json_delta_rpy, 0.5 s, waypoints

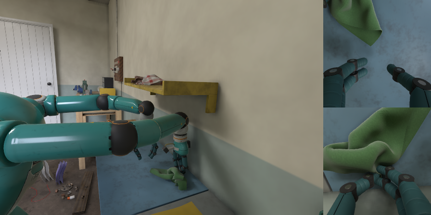R 699 -186 23, 9 -2 -100, 4 100 -1, 0, tips 0 -4 146, 12 7 148, -12 -1 145. L 572 -59 54, 0 -1 -100, -100 -7 0, 38, tips 0 28 145, 12 -27 147, -12 -27 147. Base. Camera 335 -725 427, 42 89 -18, 91 -42 4

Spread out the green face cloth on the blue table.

{"right": {"position": {"x": -34.7, "y": -15.0, "z": 55.1}, "rotation": {"roll": 5.2, "pitch": -14.5, "yaw": -12.7}, "thumb": {"thumb_x": 0.0, "thumb_y": 14.9, "thumb_z": -7.9}, "index": {"index_x": 0.0, "index_y": -14.0, "index_z": -6.4}, "middle": {"middle_x": 0.0, "middle_y": -6.5, "middle_z": -3.4}}, "left": {"position": {"x": -0.2, "y": -0.1, "z": 0.1}, "thumb": {"thumb_x": 0.0, "thumb_y": 0.0, "thumb_z": 0.1}, "index": {"index_x": 0.0, "index_y": 0.0, "index_z": -0.1}, "middle": {"middle_x": 0.0, "middle_y": -0.2, "middle_z": 0.2}}}
